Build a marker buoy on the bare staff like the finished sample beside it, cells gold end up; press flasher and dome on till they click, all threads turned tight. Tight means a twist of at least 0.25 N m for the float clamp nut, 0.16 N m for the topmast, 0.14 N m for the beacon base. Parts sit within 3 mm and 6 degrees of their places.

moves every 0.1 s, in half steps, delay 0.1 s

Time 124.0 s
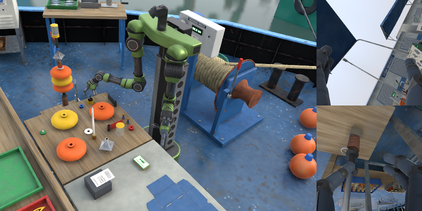C539 R390878723487593464590496456052t500465645i512534646m488534647e497827716 L536772524489442420492581442126t500575645i512426647m488426647e554826657

hold
hold
hold
hold
hold
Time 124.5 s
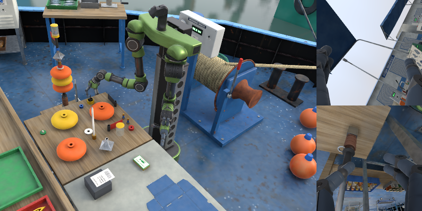C539 R392876723487592464590495457052t500465645i512534646m488534647e498827715 L536772524489442420492581442126t500575645i512426647m488426647e554826657

hold
R500500500
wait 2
R502498500 L502496500
R502490500e500490500 L502488500e500490500
R502478500e500478500 L502476500e500478500
R500462500e500462500 L502462502e500462502
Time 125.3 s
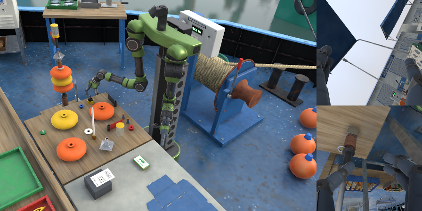C539 R392876723488592464590495457052t500465645i512534646m488534647e498827715 L536771524489441420492581442126t500575645i512426647m488426647e554825657

R500448500e500452500 L502450502e500452500
R500436500e500446500 L502436502e500446496
R502432500e500442500 L502434500e500444496
R502432500e500442500 L500432500e500442496
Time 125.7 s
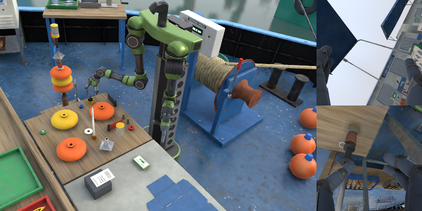C539 R392867723488592464590495457052t500465645i512534646m488534647e498818715 L536762524489441420492581442126t500575645i512426647m488426647e554817657

R502436500e500440500 L500438500e500442498
R500438500e500440500 L500438500e500442500
R500438500e500440500 L502440502e500440500
R500440502e500440500 L502442502e500440502
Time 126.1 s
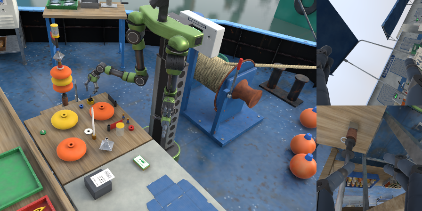C539 R392858723488592464590495457052t500465645i512534646m488534647e498811715 L536753524489442420492581442126t500575645i512426647m488426647e554810656

R502440502e500440500 L502442502e500440502
R502440502e500440500 L502440500e500440500
R502440500e500440500 L502438500e500440500
R502440500e500440500 L502438500e500440500
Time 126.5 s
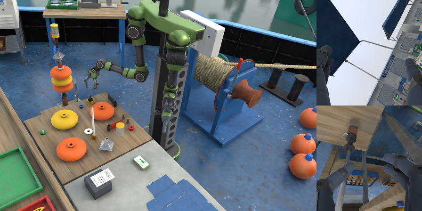C539 R392849723487592464590495457052t500465645i512534646m488534647e498802715 L536744524489442420492581442126t500575645i512426647m488426647e554801656

R500440500e500440500 L502440500e500440500
R500440500e500440500 L502440500e500440500
R500440500e500440500 L502440500e500440500
R502442500e500440500 L502442502e500440502
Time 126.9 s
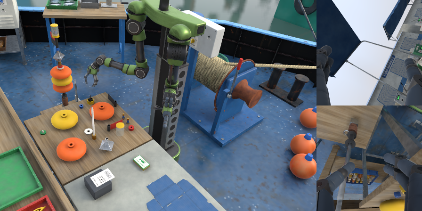C539 R392840723488592464590495457052t500465645i512534646m488534647e498793715 L536735524489442420492581442126t500575645i512426647m488426647e554792656

R502442500e500440500 L502442502e500440502
R502442500e500440500 L502444502e500440502
R502448500e500440500 L502448500e502440504
R500458500e500446500 L502458500e501444506
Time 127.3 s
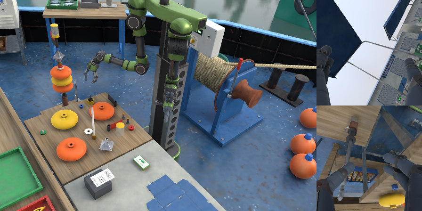C539 R392830723488592464590495457052t500465645i512534646m488534647e498782715 L536725524489442420492581442126t500575645i512426647m488426647e554781657

R500472502 L502472500e501462506
hold
R502494502
hold
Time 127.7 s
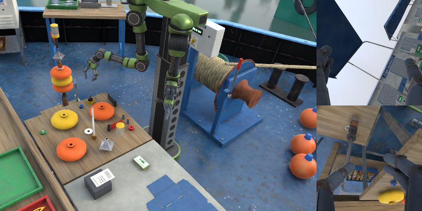C539 R391827723488592464590495457052t500465645i512534646m488534647e498777715 L536722524489442420492581442126t500575645i512426647m488426647e554776657

R502498500
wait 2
R509492469506496499500
R518484433512492497500
R532478392519490494500
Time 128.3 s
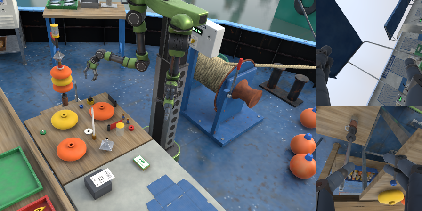C539 R392826721488593465590495458052t500465645i512534646m488534647e498777716 L536722524489442420492581442126t500575645i512426647m488426647e554776657

R542472367521490494500
R553468352521492494500
R560466347518492496500
R566464345514494495500
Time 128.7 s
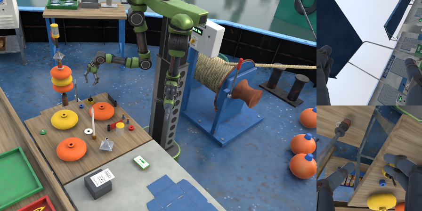C539 R400822698493597476593497462052t500465645i512534646m488534647e503776725 L536722524489442420492581442126t500575645i512426647m488426647e554776657

R568464345510494497500
R572464346508494497500 L500500502
R574464346508494497500
R574464346508494497500
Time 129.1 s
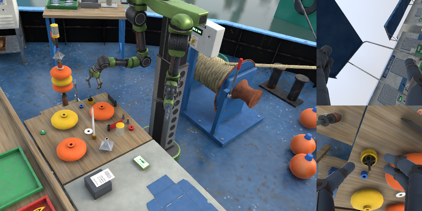C539 R410817675495598482594498465052t500465645i512534646m488534647e496777731 L536722524489442420492581442126t500575645i512426647m488426647e554776657

R574466346508494497500
R571468352510494497500
R566474361512492495500
R559482377512492495500
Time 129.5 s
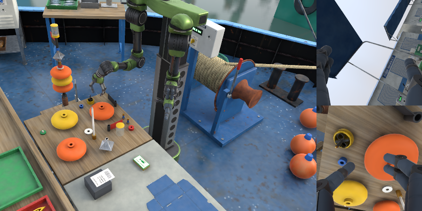C539 R421812653496599488595500468052t500465645i512534646m488534647e484779724 L536722524489442420492581442126t500575645i512426647m488426647e554776657

R549492396514492495500
R537508419516492495500
R527520442516492495500
R517520465512494495500
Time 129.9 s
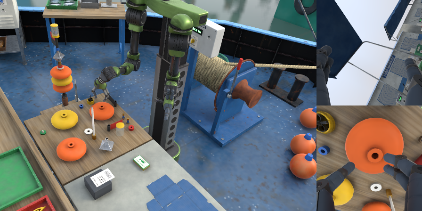C539 R428812639498600497596501472052t500465645i512534646m488534647e478778712 L536722524489442420492581442126t500575645i512426647m488426647e554776657

hold
R505504494
hold
hold
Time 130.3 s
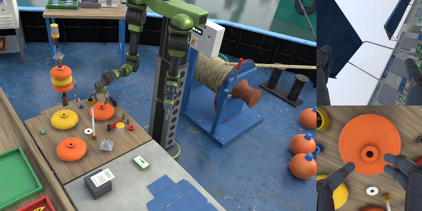C539 R429814636500600500596500473052t500465645i512534646m488534647e477778710 L536722524489442420492581442126t500575645i512426647m488426647e554776657

hold
R500514502
R502528502
R502540504
R502544504
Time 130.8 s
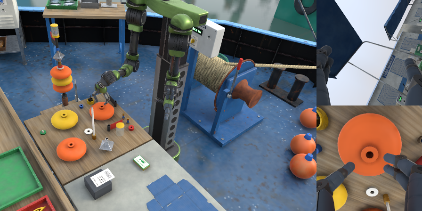C539 R429817636500600500596500473052t500465645i512534646m488534647e477778710 L536722524489442420492581442126t500575645i512426647m488426647e554776657

R502544504
R502542502
R502536502
R502530502
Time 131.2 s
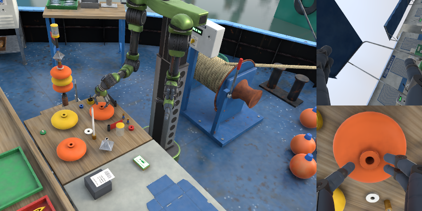C539 R429824637500600500596500473052t500465645i512534646m488534647e478778711 L536722524489442420492581442126t500575645i512426647m488426647e554776657

R502526502
R502520502
R502514502
hold
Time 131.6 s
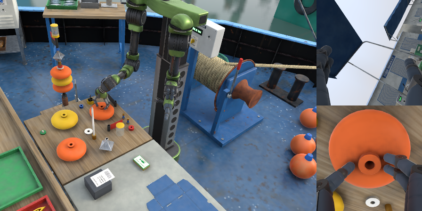C539 R429827637500600500596500473052t500465645i512534646m488534647e478778712 L536722524489442420492581442126t500575645i512426647m488426647e554776657

hold
Rt500505500i500496500m500495500
hold
Ri500496500
Rt500505500i500496500m500495500
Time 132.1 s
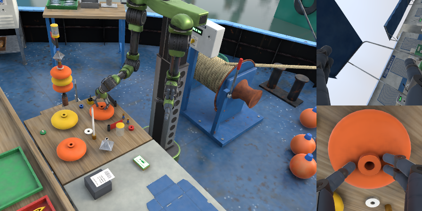C539 R429828637500600500596500473048t500467645i512531646m488532646e478778712 L536722524489442420492581442126t500575645i512426647m488426647e554776657

Rt500505500i500496500m500495500
Rt500505500i500496500m500495500
Rt500505500i500496500m500495500
Rt500505500i500496500m500495500
Rt500505500i500501500m500495500
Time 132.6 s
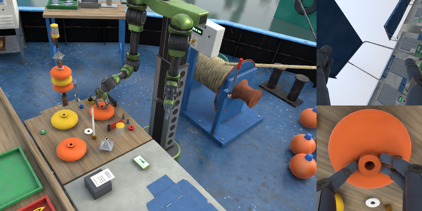C539 R429828637500600500596500473037t500472646i512526646m488526646e478778712 L536722524489442420492581442126t500575645i512426647m488426647e554776657

Rt500505498i500497499m500497499
Rt500515495i500489497m500489497
Rt500524491i500482495m500482494
Rt500526489i500481494m500480493
Ri500481494m500480493
Rt500525490
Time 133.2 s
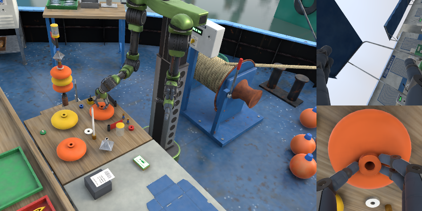C539 R429828637500600500596500473032t500475644i512525646m488524646e478778712 L536722524489442420492581442126t500575645i512426647m488426647e554776657

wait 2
R500486502
R500470502
R495446508500502502500
R489426515500506502500
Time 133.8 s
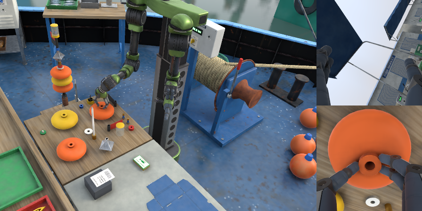C539 R429826637500600500596500473032t500475644i512525646m488524646e478778712 L536722524489442420492581442126t500575645i512426647m488426647e554776657

R469406533500512502500
R449394552500516500500
R427392574500518500500
R414398591500518500500
